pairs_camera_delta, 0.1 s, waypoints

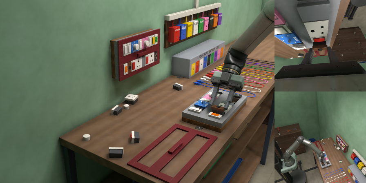R 304 48 1078, -39 89 -21, 80 22 -55, 44. Base. Camera 546, -1 -92 -39

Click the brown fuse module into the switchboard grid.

position x=+0 y=+5 z=+3 rotation rx=+0.6 ry=+0.2 rz=-0.4 grip=-10 | base forward=+0 left=+0 turn_left=+0.0
